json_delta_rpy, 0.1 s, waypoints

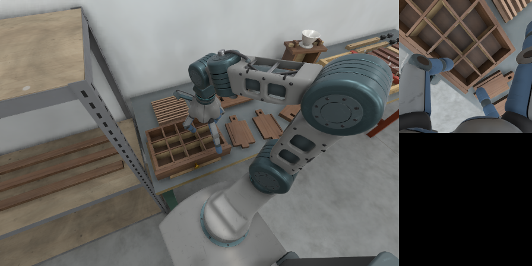R 360 -100 1016, 11 -6 -99, -9 -99 5, 67, tips 0 -43 157, 122 0 139, 0 43 157, -122 0 140. Base. Head -30 54. Camera 3 126 1548, 51 -29 -81, -50 -86 0

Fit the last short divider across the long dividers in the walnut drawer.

{"arm": {"position": {"x": 18.6, "y": -12.7, "z": 21.9}, "rotation": {"roll": -1.9, "pitch": -2.8, "yaw": 2.9}, "index": {"index_x": 1.2, "index_y": 0.0, "index_z": -1.4}, "middle": {"middle_x": 0.0, "middle_y": 0.9, "middle_z": -0.2}, "ring": {"ring_x": -2.3, "ring_y": 0.0, "ring_z": -1.6}}}
